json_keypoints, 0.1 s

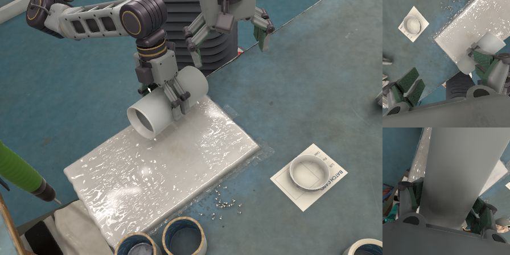R 582 33 88, 29 8 -95, 47 85 22, 89. L 586 191 285, 0 0 -100, 34 -94 0, 112. Camera 1044 241 742, -52 -18 -84, -14 98 -12
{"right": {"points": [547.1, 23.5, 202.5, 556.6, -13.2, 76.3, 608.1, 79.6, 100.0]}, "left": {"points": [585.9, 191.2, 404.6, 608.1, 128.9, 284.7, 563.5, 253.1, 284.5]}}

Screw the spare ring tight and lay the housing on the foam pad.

{"right": {"points": [562.6, 30.4, 194.7, 550.4, -5.3, 70.5, 610.4, 72.6, 81.6]}, "left": {"points": [585.6, 191.2, 404.3, 608.1, 129.0, 284.4, 563.2, 253.1, 284.3]}}
